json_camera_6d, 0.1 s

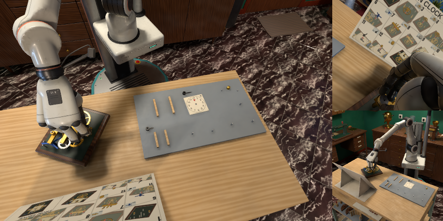R -278 54 615, -4 49 87, 21 86 -47, 13, tips 17 48 176, 34 83 177, 9 82 176, -15 61 80, -31 59 72. Base. Camera 661, 5 -49 -87
{"arm": {"position": [-0.278, 0.054, 0.615], "rotation": [0.976, -0.169, 0.136, 0.214, 0.855, -0.472], "gripper": 0.013, "thumb": [0.017, 0.048, 0.176], "index": [0.034, 0.083, 0.177], "middle": [0.009, 0.082, 0.176], "ring": [-0.015, 0.061, 0.080], "little": [-0.031, 0.059, 0.072]}, "base": [0.000, 0.000, 0.000]}

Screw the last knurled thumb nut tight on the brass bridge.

{"arm": {"position": [-0.278, 0.055, 0.614], "rotation": [0.994, -0.067, 0.088, 0.102, 0.866, -0.489], "gripper": 0.000, "thumb": [0.030, 0.072, 0.168], "index": [0.032, 0.074, 0.174], "middle": [0.008, 0.073, 0.172], "ring": [-0.014, 0.060, 0.079], "little": [-0.031, 0.059, 0.072]}, "base": [0.000, 0.000, 0.000]}
